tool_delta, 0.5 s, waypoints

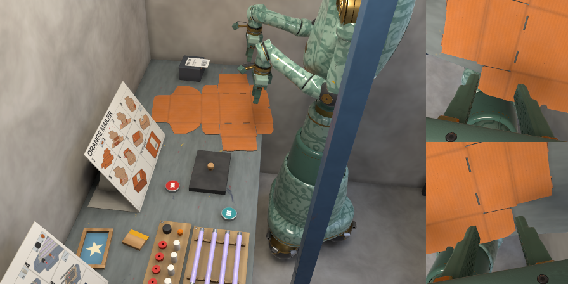R 171 987 1700, -12 99 0, -2 0 100, 45. L 177 988 1379, -12 99 0, -2 0 100, 45. Base. Camera 1968, 0 67 74, 100 -1 0

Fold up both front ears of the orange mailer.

R500500500 L500500500500500500500 B523501511
